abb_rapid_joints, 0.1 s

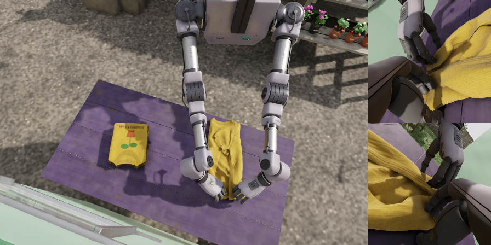R joints 58 -8 34 34 -65 -73, 722 -72 19, 20 6 -98, 35 93 13, 39, tips 15 19 124, 23 74 125, 5 74 125, -13 74 122, -34 74 110. L joints 62 -9 26 34 -61 -74, 726 59 19, 20 -6 -98, -36 93 -13, 39, tips 15 -20 125, 23 -74 125, 5 -74 126, -13 -74 122, -34 -75 110. Torso joints 391. Base. Camera 885 -218 1138, -41 0 -91, -3 100 1
T_ROB_R: MoveAbsJ [57.8,-8.0,33.8,33.6,-65.2,-73.1], vmax, fine, tool0;
T_ROB_R: g_MoveTo 39.4;
T_ROB_R: Set_thumb [15.2,19.4,124.2];
T_ROB_R: Set_index [22.9,73.7,125.3];
T_ROB_R: Set_middle [5.0,73.9,124.9];
T_ROB_R: Set_ring [-13.2,74.4,121.6];
T_ROB_R: Set_little [-33.8,74.5,109.6];
T_ROB_L: MoveAbsJ [61.7,-8.9,26.0,34.4,-61.4,-74.4], vmax, fine, tool0;
T_ROB_L: g_MoveTo 39.4;
T_ROB_L: Set_thumb [15.3,-19.6,124.7];
T_ROB_L: Set_index [22.9,-73.7,125.2];
T_ROB_L: Set_middle [5.0,-74.3,125.6];
T_ROB_L: Set_ring [-13.2,-74.3,121.9];
T_ROB_L: Set_little [-33.9,-75.0,109.8];
Set_torso [390.7];
Set_base [0.0,0.0,0.0];

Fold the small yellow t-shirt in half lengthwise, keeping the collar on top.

T_ROB_R: MoveAbsJ [57.2,-8.1,34.5,33.7,-65.4,-73.1], vmax, fine, tool0;
T_ROB_R: g_MoveTo 30.6;
T_ROB_R: Set_thumb [15.2,24.4,124.2];
T_ROB_R: Set_index [22.9,68.7,125.3];
T_ROB_R: Set_middle [5.0,69.9,124.9];
T_ROB_R: Set_ring [-13.2,69.4,121.6];
T_ROB_R: Set_little [-32.8,70.5,109.6];
T_ROB_L: MoveAbsJ [60.9,-8.9,27.1,34.6,-61.7,-74.3], vmax, fine, tool0;
T_ROB_L: g_MoveTo 30.3;
T_ROB_L: Set_thumb [15.3,-25.1,124.7];
T_ROB_L: Set_index [22.9,-69.8,125.2];
T_ROB_L: Set_middle [5.0,-68.7,125.6];
T_ROB_L: Set_ring [-13.2,-68.4,121.9];
T_ROB_L: Set_little [-32.9,-72.0,109.8];
Set_base [0.0,0.1,0.0];
